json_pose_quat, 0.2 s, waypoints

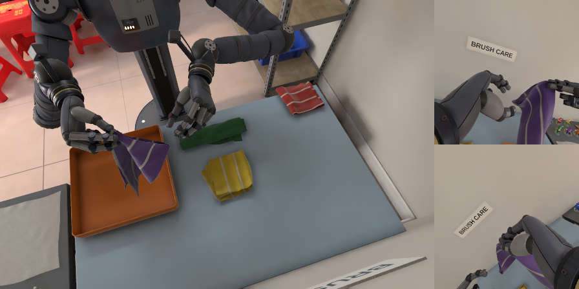R 601 -100 402, 54 82 -18, 83 -55 1, 0, tips 15 39 126, 25 49 125, 7 51 127, -10 43 56, -22 42 51. L 581 27 347, 50 -77 -40, -85 -33 -42, 40, tips 15 -19 124, 24 -74 125, 7 -75 125, -10 -40 66, -21 -39 59. Base. Camera 900 44 847, -44 11 -89, 30 95 -3
{"right": {"position": [0.601, -0.100, 0.402], "rotation": [0.302, -0.674, -0.364, -0.567], "gripper": 0.000, "thumb": [0.015, 0.039, 0.126], "index": [0.025, 0.049, 0.125], "middle": [0.007, 0.051, 0.127], "ring": [-0.010, 0.043, 0.056], "little": [-0.022, 0.042, 0.051]}, "left": {"position": [0.581, 0.027, 0.347], "rotation": [0.141, 0.620, -0.563, 0.527], "gripper": 0.040, "thumb": [0.015, -0.019, 0.124], "index": [0.024, -0.074, 0.125], "middle": [0.007, -0.075, 0.125], "ring": [-0.010, -0.040, 0.066], "little": [-0.021, -0.039, 0.059]}, "base": [0.000, 0.000, 0.000]}

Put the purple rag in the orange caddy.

{"right": {"position": [0.600, -0.100, 0.402], "rotation": [0.303, -0.674, -0.366, -0.566], "thumb": [0.016, 0.059, 0.118], "index": [0.021, 0.040, 0.122], "middle": [0.006, 0.041, 0.121], "ring": [-0.010, 0.041, 0.057], "little": [-0.021, 0.041, 0.051]}, "left": {"position": [0.588, 0.020, 0.342], "rotation": [0.147, 0.620, -0.562, 0.527], "index": [0.024, -0.075, 0.125]}, "base": [0.000, 0.000, 0.001]}
